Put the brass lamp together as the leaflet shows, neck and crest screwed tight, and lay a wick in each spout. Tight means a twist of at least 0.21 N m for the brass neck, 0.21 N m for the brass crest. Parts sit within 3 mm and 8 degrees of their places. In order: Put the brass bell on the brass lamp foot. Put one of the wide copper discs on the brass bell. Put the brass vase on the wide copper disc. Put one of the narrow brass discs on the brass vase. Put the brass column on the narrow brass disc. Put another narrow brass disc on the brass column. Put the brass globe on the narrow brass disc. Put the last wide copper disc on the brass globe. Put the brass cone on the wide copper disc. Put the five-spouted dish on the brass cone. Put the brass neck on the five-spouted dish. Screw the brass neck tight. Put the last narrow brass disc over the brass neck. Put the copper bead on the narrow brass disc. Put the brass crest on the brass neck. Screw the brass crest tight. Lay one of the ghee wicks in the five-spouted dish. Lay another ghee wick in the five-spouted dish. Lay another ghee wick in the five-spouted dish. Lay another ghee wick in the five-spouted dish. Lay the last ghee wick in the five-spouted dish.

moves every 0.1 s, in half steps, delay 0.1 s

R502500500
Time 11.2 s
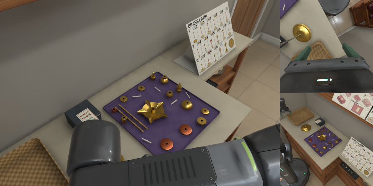C547 R489637287500600500529500404110e574543277

B499500496
B497499485
B494498469
R502498500 B491496455
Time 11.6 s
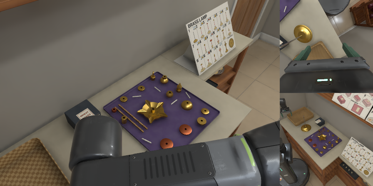C547 R490637291500600500526500404110e574543278

B488496443
B486495434
B485495428
B485495427
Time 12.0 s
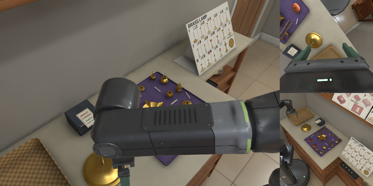C547 R497637315500600500509500400110e578543286

B485495429
B486496434
B488496443
B491497455
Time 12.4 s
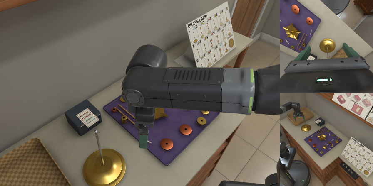C547 R512637340500600500489500401110e585543296

B494498469
B497499484
B498498491
B498496484
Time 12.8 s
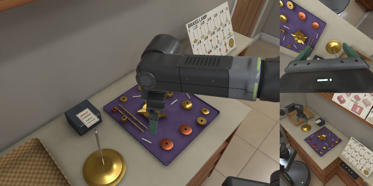C547 R518637349500600500481500402110e589543300

B497494469
B495492454
B494489442
B493487434
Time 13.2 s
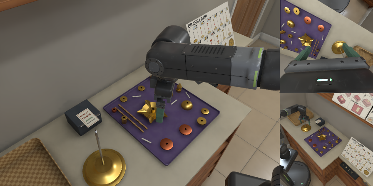C547 R527637361500600500471500404110e591543305

B492486428
B492486427
B492487429
B493488434
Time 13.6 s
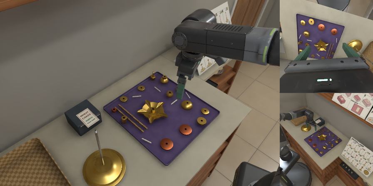C547 R549637385500600500452500412110e600543315

B494490443
B495492455
B497494469
B499497484
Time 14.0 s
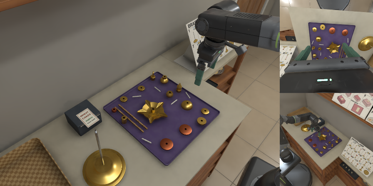C547 R568637398500600500439500421110e608543322

hold
hold
hold
hold
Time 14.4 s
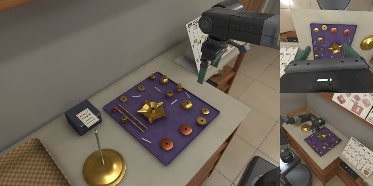C547 R570637399500600500437500422110e609543324

R500500506504496504470
R495504518509490512500
R490508534517480525500
R488510550522470535500
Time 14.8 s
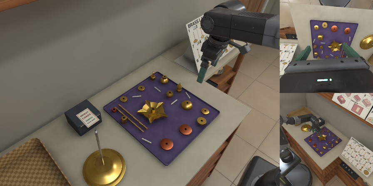C547 R569637402494600504442500419110e610543323

R487512559524464543500
R485514565524462547500
R487512565520464549500
R489510560516468545500
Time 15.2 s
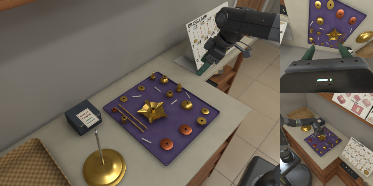C547 R566640413465593513462499408080e612543326

R492508544512476535500
R495504526507484522500
R498500510504492510500
hold
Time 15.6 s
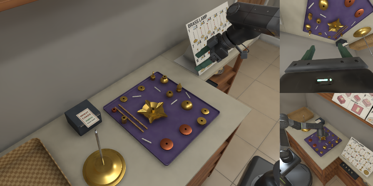C547 R564642423440579512480500402080e612546337

hold
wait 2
R500498496
R500498494
hold
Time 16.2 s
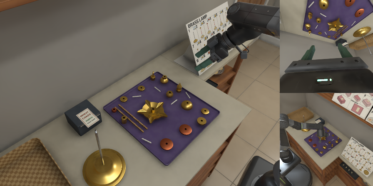C547 R564642423440579512481500402080e612546338

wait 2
R500502498
R500508498e500510502
R500520498e500522500
R500530498e500534500
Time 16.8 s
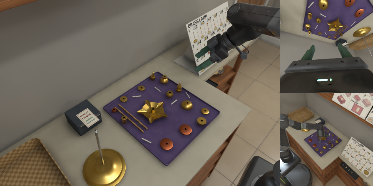C547 R564643423440579512481500402080e612546338

R500538498e500540500
R500546498e500544502
R500552498e498546506
R500550498e498544504
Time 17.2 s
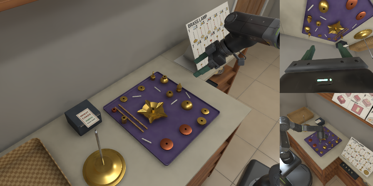C547 R564651423440579512481500402080e612554338

R500544498e500542502
R500538498e500542498
R500542498e500544500
R500540498e500544500
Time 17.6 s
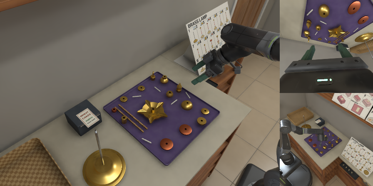C547 R564661423440579512481500402080e612564338

R500540498e500542500
R500538498e500542500
R500540498e500542500
R500542498e500542500
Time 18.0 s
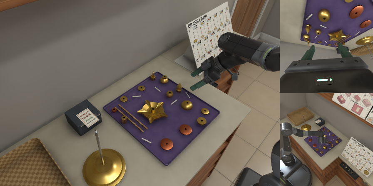C547 R564670423440579512481500402080e612573338

R500542498e500542500
R500542498e500542500
R500540498e500542500
R500538498e500542498
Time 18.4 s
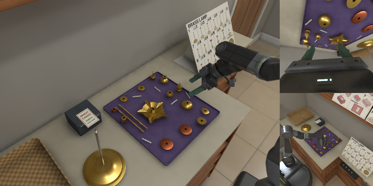C547 R564680423440579512481500402080e612582338

R500540498e500542500
R498538498e500542500
R498540498e500542500
R500538498e500542498
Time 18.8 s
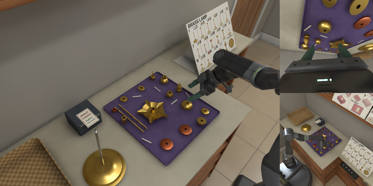C547 R564688423440579512481500402080e612591338

R500532498e502542496
R500520498e502532494
R500510498e500516498
hold
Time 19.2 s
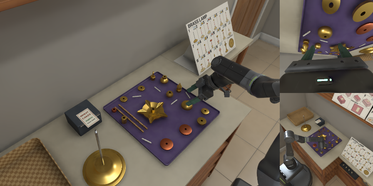C547 R564695423440579512481500402080e612599337

hold
R500516500
R500530500
R500546500
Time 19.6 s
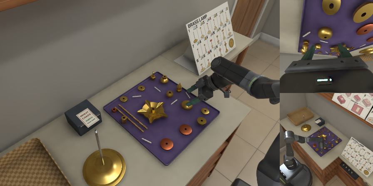C547 R564696423440579512481500402080e612599338

R500554500
R500548500
R500530498
R502514498
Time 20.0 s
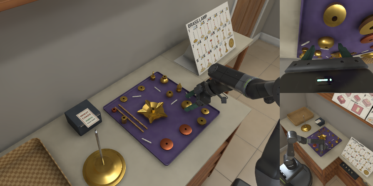C547 R564707423440579512481500402080e610601344

hold
R500500498
hold
R500498498500500500460
R500498498500500500460
R500500498500500500460
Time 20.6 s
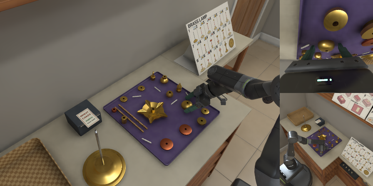C547 R564709423440579512481500402080e610602345

hold
R500500498500500500460
R500498498500500500490
R500496498500500500490
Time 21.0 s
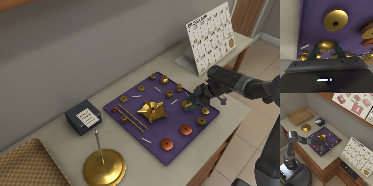C547 R564709423440579512481500402056e610602345

R500484498500500500490
R498466496
R489442487
R475424477
R456420460
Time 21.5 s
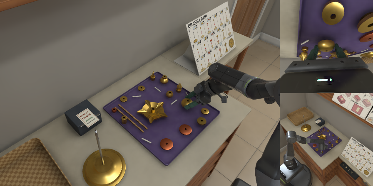C547 R563703422440579512481500402056e610600341

R440424445500498500500
R427430433500496500500
R421432428
R417434426500498502500
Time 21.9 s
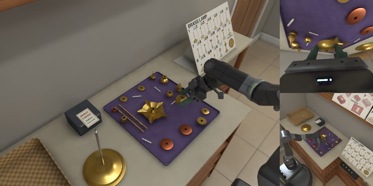C547 R553689414440579511481500402056e612597327

R417436424500496502500
R417436424
R417436424500496502500
R417434426
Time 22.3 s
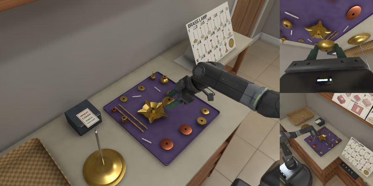C547 R533674396440579510484500401056e615595316

R417436426
R417436426500498502500
R417436424500496502500
R417436426
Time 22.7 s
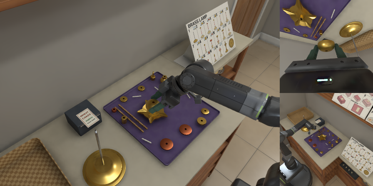C547 R518662383440579509485500401056e616595312

R417436426500496500500
R417438426
R415440424500496502500
R413446424
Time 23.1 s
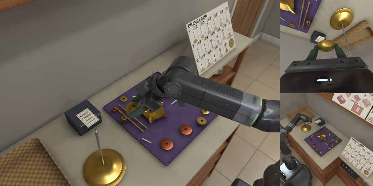C547 R497648365440579508487500401056e612595312

R413452422
R417466426500498502500
R427478433
R446490452
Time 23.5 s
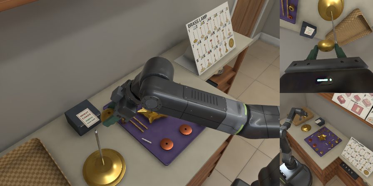C547 R479638349439579507489500401056e601597312

R467496469
R489498487
R500496496
hold
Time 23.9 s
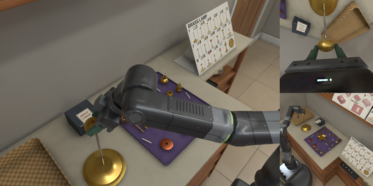C547 R470638341439579507489500401056e595598311

hold
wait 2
R504496502
R506496504
hold
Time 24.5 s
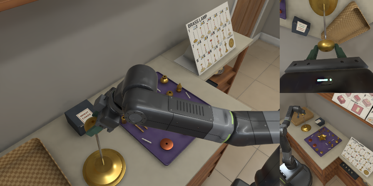C547 R470638341439579507489500401056e595598311

hold
hold
R502508498
R502522500
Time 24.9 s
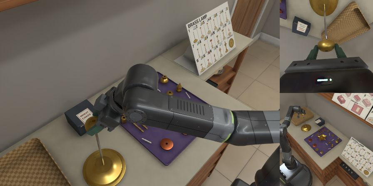C547 R471638342439579507489500401056e595598311

R502528500
R504528500
R504524500
R504526500
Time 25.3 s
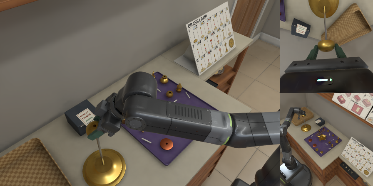C547 R470644342439579507489500401056e595598311

R504534500
R504548500
R502560500
R504568500
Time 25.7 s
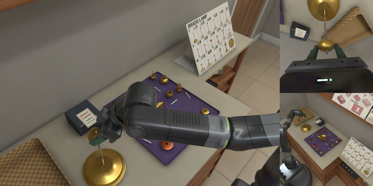C547 R470654341439579507489500401056e595598311

R504572500
R504572500
R502572500
R502572500
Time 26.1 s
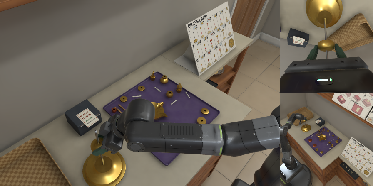C547 R470668341439579507489500401056e592599312

R504572500
R504570500
R504570500
R502570500
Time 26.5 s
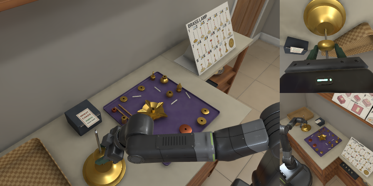C547 R470686341439579507489500401056e587600312

R502562500
R504552500
R504534500
R502520500
